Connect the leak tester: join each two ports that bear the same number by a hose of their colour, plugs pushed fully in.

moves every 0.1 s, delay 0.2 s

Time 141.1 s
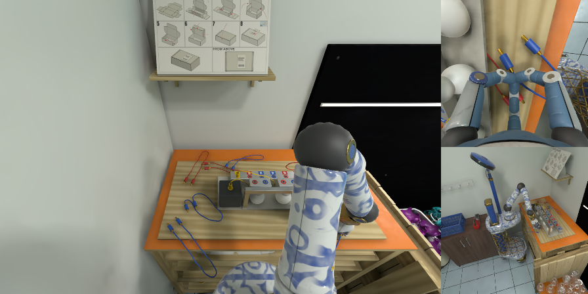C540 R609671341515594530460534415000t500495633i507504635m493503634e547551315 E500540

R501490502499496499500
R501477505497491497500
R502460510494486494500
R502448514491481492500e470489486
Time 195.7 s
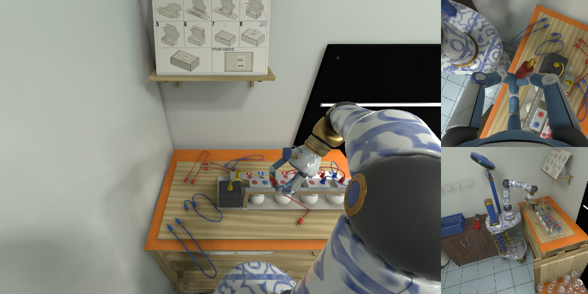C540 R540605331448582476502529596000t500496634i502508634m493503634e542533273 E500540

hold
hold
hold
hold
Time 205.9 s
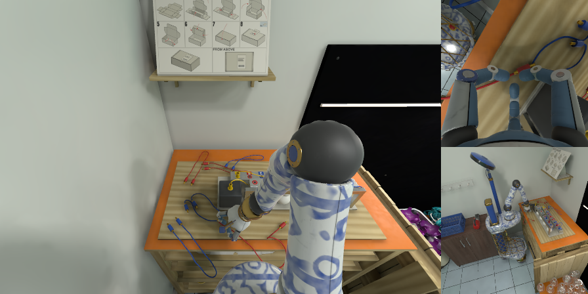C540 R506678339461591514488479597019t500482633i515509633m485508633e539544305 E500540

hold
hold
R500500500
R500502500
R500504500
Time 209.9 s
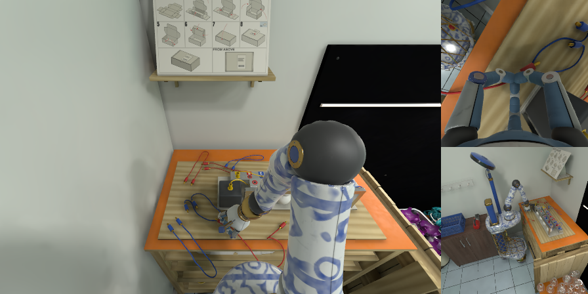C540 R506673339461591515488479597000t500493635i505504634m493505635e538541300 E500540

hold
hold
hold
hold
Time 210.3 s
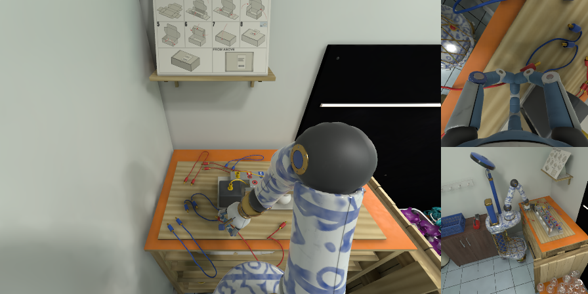C540 R506671339461591515488479597000t500494635i505504634m493505635e538540297 E500540

R500490502499502500500
R501477503498504499500
R502461504496506497500
R503447506494509496500
R504441507493511495500
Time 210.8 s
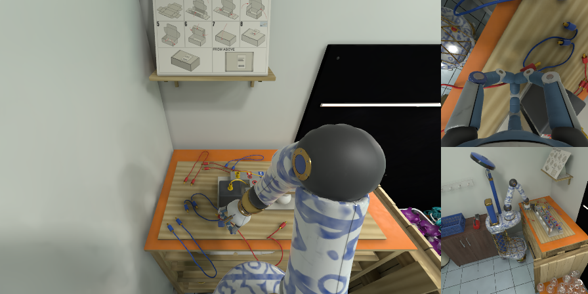C540 R506664340462592514492482598000t500494635i505504634m493505635e536536287 E500540

R505440507493511495500
R505439508493511494500
R505439507493512494500
R505439507493512494500
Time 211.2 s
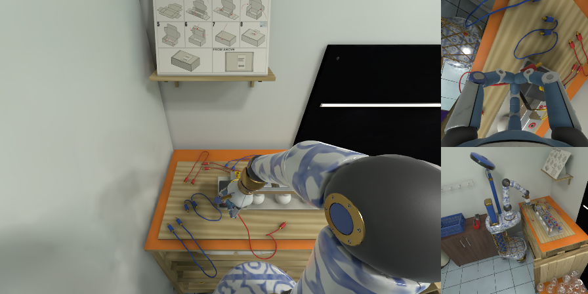C540 R508639343472595510506491599000t500494635i505504634m493505635e538533269 E500540

R505438508493511494500
R506440509494512494500
R509441509495513494500
R519446511495514494500
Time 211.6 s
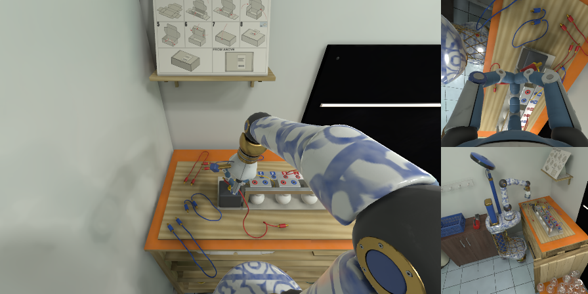C540 R511612346482598505524499597000t500494635i505504634m493505635e539532265 E500540

R531454515495515493500
R543469519497516493500
R551485520499516494500
R556499520500514495500
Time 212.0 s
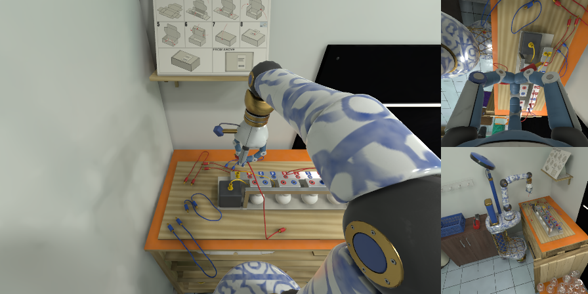C540 R522590351493600502545501589000t500494635i505504634m493505635e538533270 E500540

R557508519501513496500
R556514518500512496500
R556518516497512496500
R555522515493513495500
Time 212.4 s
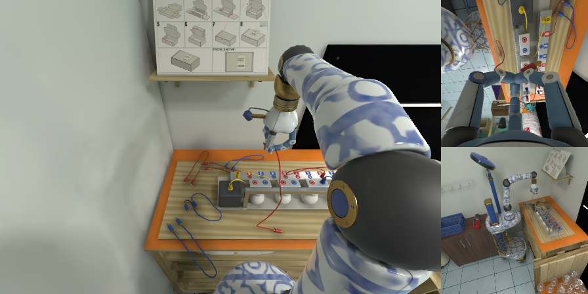C540 R546590360500600503563498578000t500494635i505504634m493505635e539534279 E500540

R554527512488513494500
R550533507480514493500
R547540503472514492500
R543545501468514491500
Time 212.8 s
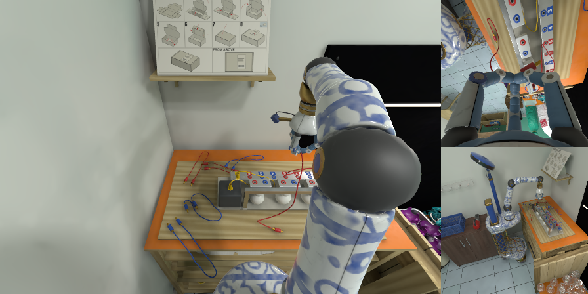C540 R570601366507599487577503564000t500494635i505504634m493505635e543541299 E500540

R538547499469512490500
R526546498478508492500
R514541499489504496500
R504526499496501498500
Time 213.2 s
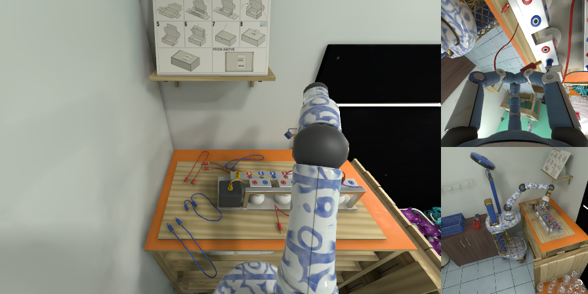C540 R588620364513582444589515543000t500494634i505504634m493505635e550562326 E500540

R501514499
hold
R499501500
hold
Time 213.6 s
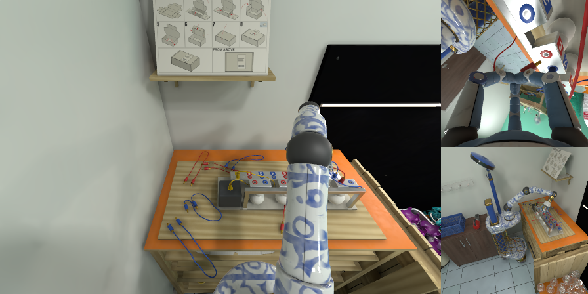C540 R591630364514578439590516540000t500494634i505504634m493505635e551566329 E500540

hold
hold
hold
hold
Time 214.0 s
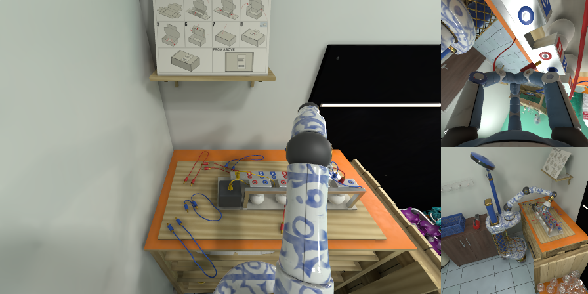C540 R590630364514578439590516540000t500494634i505504634m493505635e550566329 E500540

R506492495507502498500
R514483488516504496500
R525471479526507493500
R533464473534510491500
R541463470535512491500
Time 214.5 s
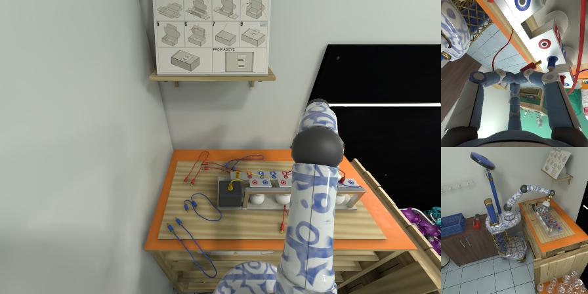C540 R598621359516591463594497535000t500494634i505504634m493505635e550553316 E500540

R547467470531514491500
R553475475524515491500
R557482477518515490500
R558487480513515490500
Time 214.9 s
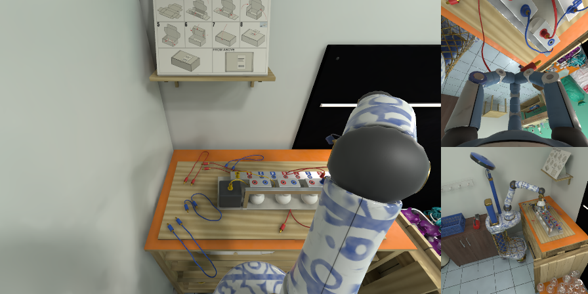C540 R617610349523597497597477511000t500494634i505504634m493505635e550538290 E500540

R557490482509515490500
R544494486506512493500
R530496491504508495500
R515498496502504497500
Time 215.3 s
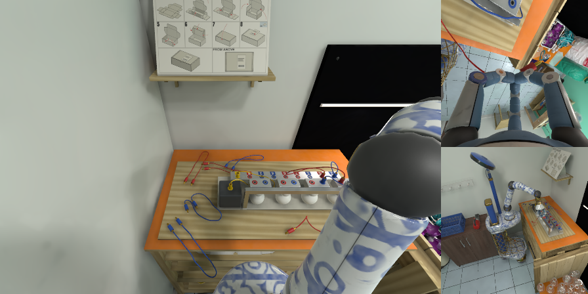C540 R640605342535593506593466486000t500494634i505504634m493505635e554538289 E500540

hold
hold
hold
R500500500
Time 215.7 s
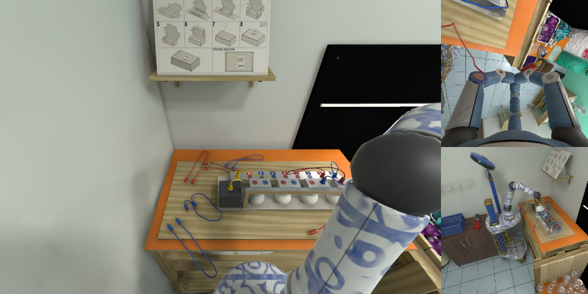C540 R644605341538592506591464482000t500494634i505504634m493505635e555539290 E500540

hold
hold
hold
hold
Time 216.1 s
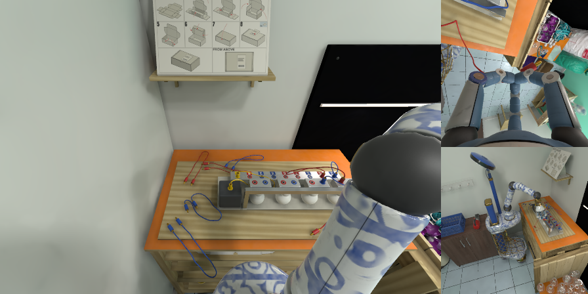C540 R645605341538592506591463482000t500494634i505504634m493505635e555539290 E500540

hold
hold
hold
hold
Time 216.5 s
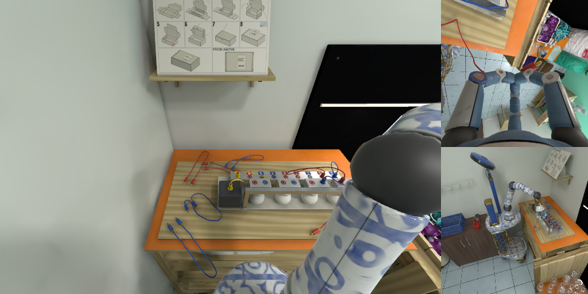C540 R644605341538592506591463482000t500494634i505504634m493505635e555539290 E500540

hold
hold
R492501504498501503500
R482502509497501506500
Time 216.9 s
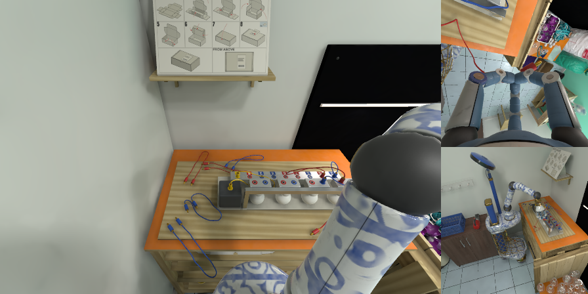C540 R644605341538592506591463482000t500494634i505504634m493505635e555539290 E500540

R470504516494502511500
R459506521492503516500
R454507525491504518500
R451508525490504519500
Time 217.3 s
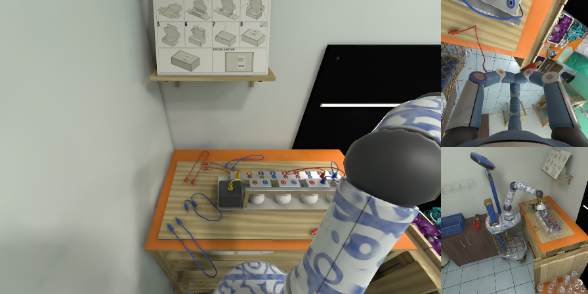C540 R631607347523597497596477482000t500494634i505504634m493505635e555541296 E500540

R451508525490504520500
R451509525490504520500
R450512525489504520500
R452516525489504519500
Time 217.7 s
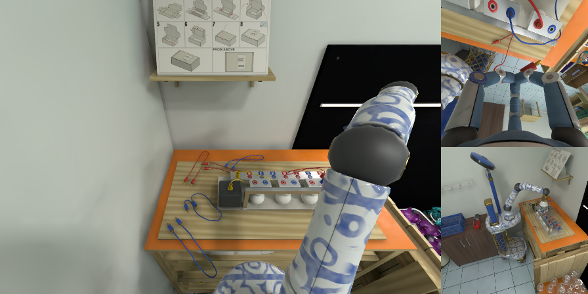C540 R609610357495598481598500478000t500494634i505504634m493505635e558548308 E500540

R458525522491503517500
R466533517493503514500
R477534511495502509500
R488530506497501505500
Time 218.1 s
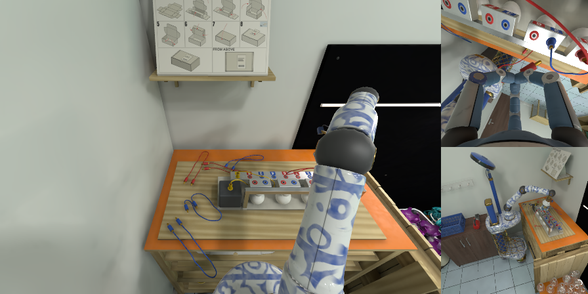C540 R590620365472591468594520472000t500494634i505504634m493505635e560558319 E500540

R495521502
R499512500
hold
hold
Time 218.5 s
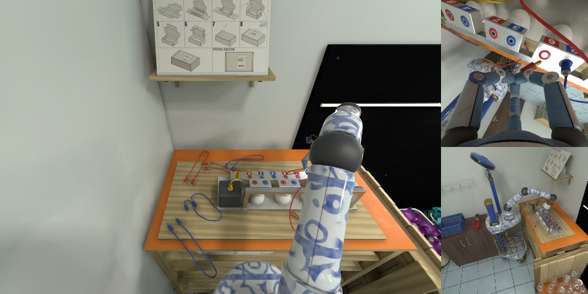C540 R587630367467588466593523471000t500494634i505504634m493505635e561562323 E500540

hold
hold
R500500500
hold
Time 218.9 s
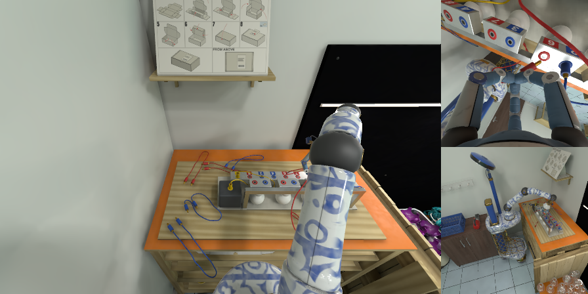C540 R587630367467588466593523471000t500494634i505504634m493505635e561561323 E500540

hold
hold
R502492499501494499500
R504482499502487498500
R505472498502477497500
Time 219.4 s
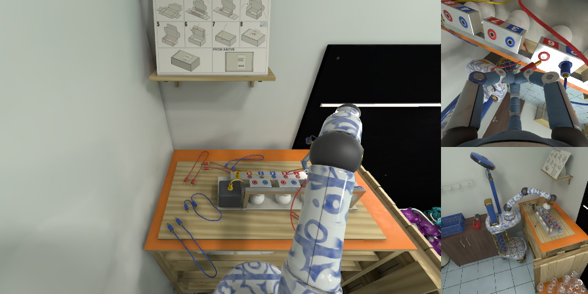C540 R587629367469589466594523474000t500494634i505504634m493505635e560561322 E500540

R507466498501468496500
R508467498499464497500
R509473497497463497500
R510487497494462498500
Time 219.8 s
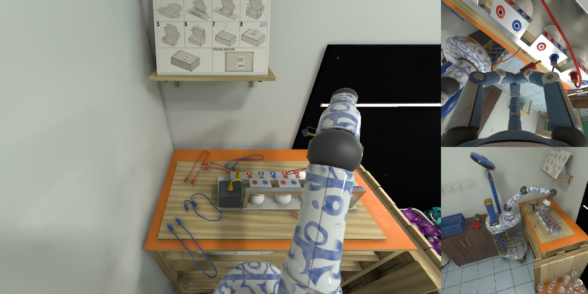C540 R591616366490590459597519517000t500494634i505504634m493505635e557558321 E500540

R509502498491463499500
R509519498488464499500
R508530498487466500500
R506533498489474500500
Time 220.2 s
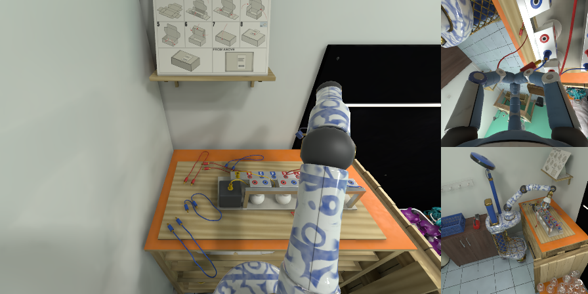C540 R596616364517585450574522563000t500494634i505504634m493505635e552558321 E500540

R504531499493485500500
R502523499497493500500
R500513500
R500505500
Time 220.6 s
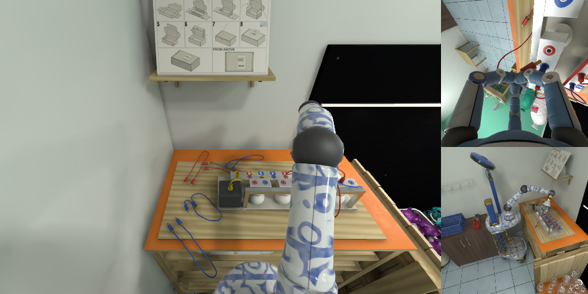C540 R598628363531579447555531578000t500494634i505504634m493505635e550559323 E500540

hold
hold
hold
hold
hold
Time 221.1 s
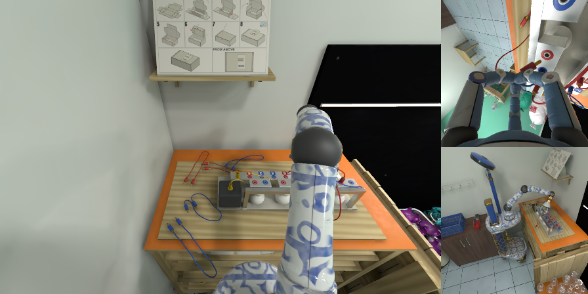C540 R598630364531579447555531578000t500494634i505504634m493505635e550560324 E500540

hold
R499503501
R498507502
R498509503
R498508502
R500506501
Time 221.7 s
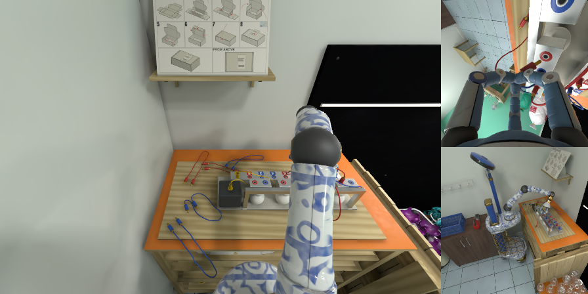C540 R598632364531579447555531578000t500494634i505504634m493505635e550561325 E500540

R502505500
R503504500
R502502500
R500502501501500501500
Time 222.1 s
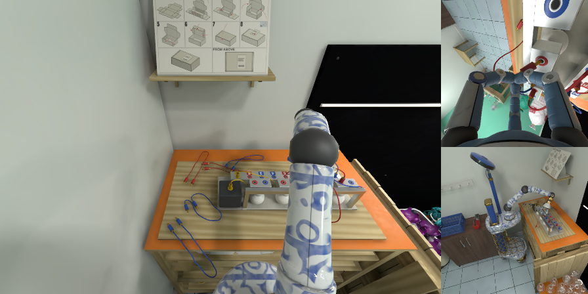C540 R598635365531579447555531578000t500494634i505504634m493505635e550562326 E500540

R499502503502500501500
R498499505504500502500
R497497505505500503500
R497497506506500504500
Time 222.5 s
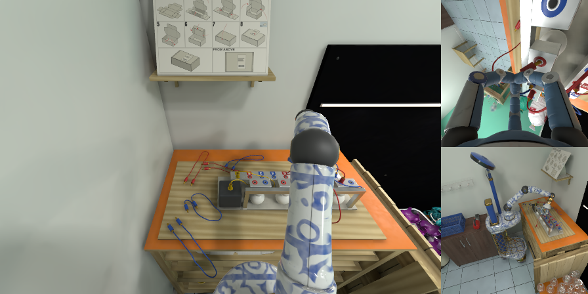C540 R598635366530580448555530578000t500494634i505504634m493505635e551561325 E500540

R496499507507499504500
R495498508508499505500
R495499509509500505500
R496501509509500505500
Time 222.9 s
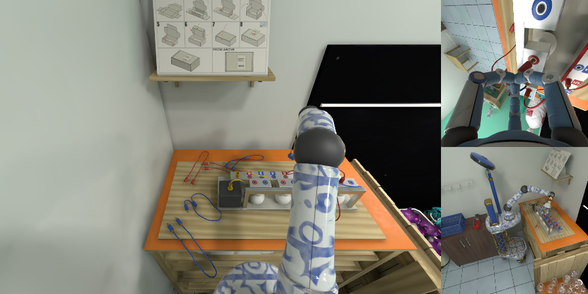C540 R596634368526586457553525581000t500494634i505504634m493505635e551558322 E500540

R496501507508500505500
R498501504
R499501502502500501500
hold
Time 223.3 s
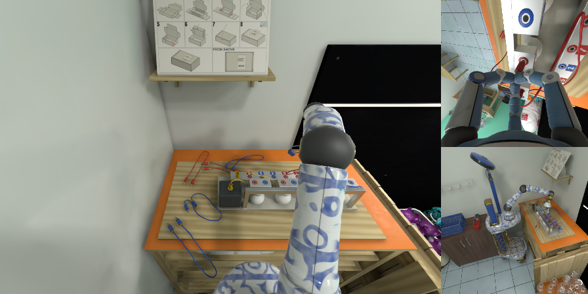C540 R595633372519592467551519584000t500494634i505504634m493505635e553556320 E500540

hold
hold
hold
hold
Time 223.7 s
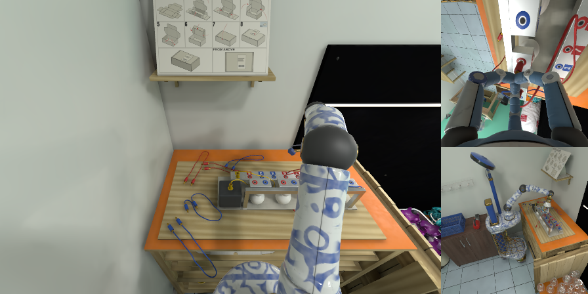C540 R594633372519593468551518584000t500494634i505504634m493505635e553556319 E500540

R501504499
R501508498
R501512498
R501514498
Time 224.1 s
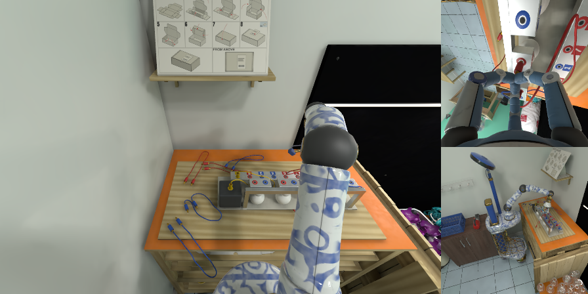C540 R595634372519593468551518584000t500494634i505504634m493505635e553556319 E500540

R502513498
R501513498
R501514498
R500514499
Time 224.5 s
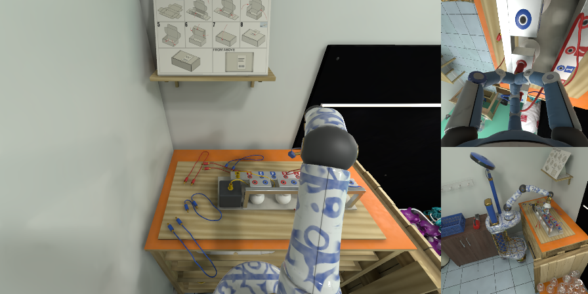C540 R595637372519593469551518584000t500494633i504504632m493505634e553556320 E500540

R501512499
R501513500
R501514500
R501515499
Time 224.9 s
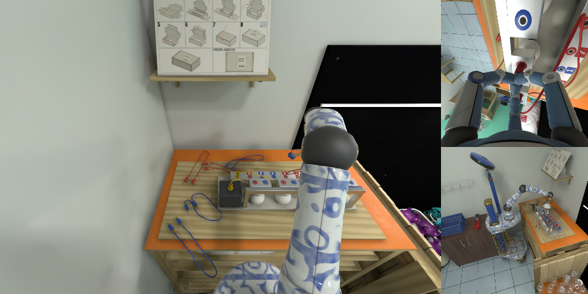C540 R595638372519593469551517584000t500494633i505504632m493505633e553556320 E500540

Rt500510495
hold
hold
hold
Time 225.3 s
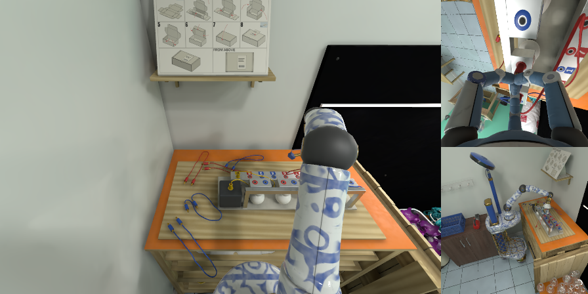C540 R595638372519593469551517584000t500494632i505504632m493505633e553556320 E500540

hold
hold
R501505501
R501508500i491494494m512492492
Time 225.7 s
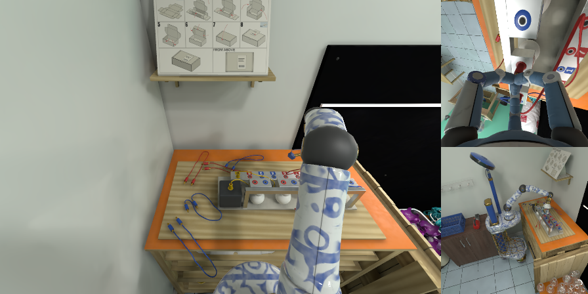C540 R595638372519593469551517584000t500494632i505504632m493505633e553556320 E500540

R501506499t500505497i495496496m507494494
R500502499t500496499i504501499m499500497
R501502500t500490500i510505500m493503499
R500501500t500489500i511506501m491504500
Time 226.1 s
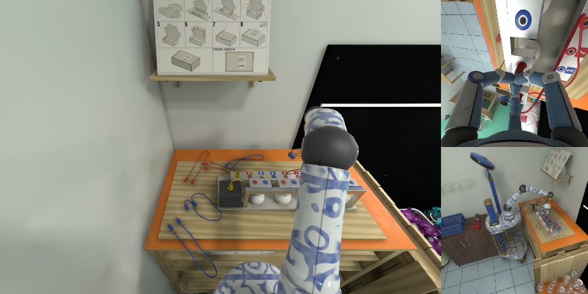C540 R595637371519593468551518584000t500493632i505503631m493505633e553556319 E500540

Rt500492501i512507503
R500497500t500497500i506503502m497502500
R499489501i501501501
R497480502499498501500i499499500
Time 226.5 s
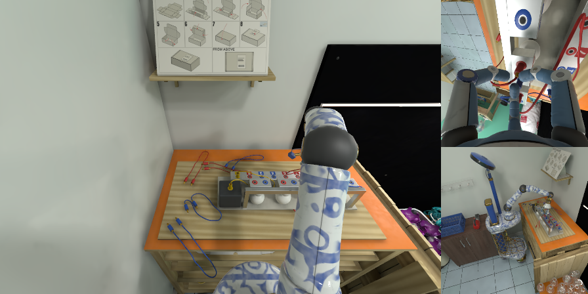C540 R595637371519593468551518584021t500482633i517510633m485509633e553556319 E500540

R493471497498488503500
R490467490498477504500
R487475483497468506500
R485487479495463506500
